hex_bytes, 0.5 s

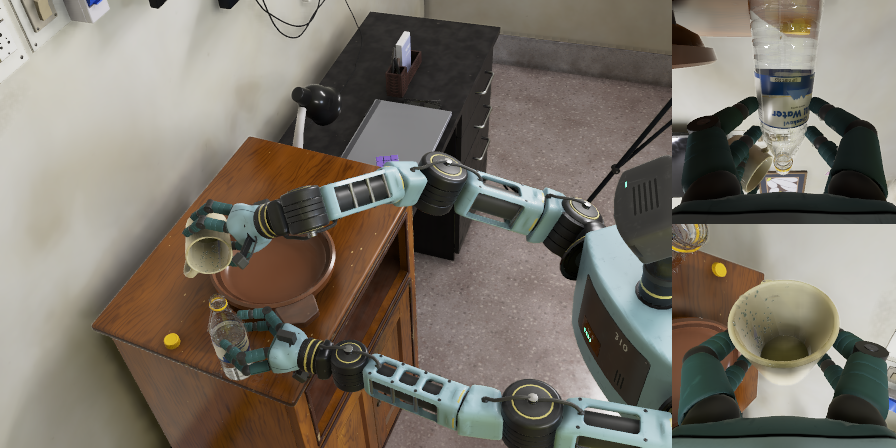R -319 915 887, -84 48 24, -48 -87 7, 68, tips 19 -42 131, 19 43 131, -19 42 131, -19 -42 131. L -289 1062 781, -93 3 37, -37 0 -93, 49, tips 19 32 131, 19 -33 131, -19 -33 131, -19 33 131. Camera 2122, -7 71 70, 99 10 0

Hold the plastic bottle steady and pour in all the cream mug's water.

3897A19089D59B7B5B84B8008008008008008008008008008008008008007FC802800800800B1A800800800800800800800800800800800800
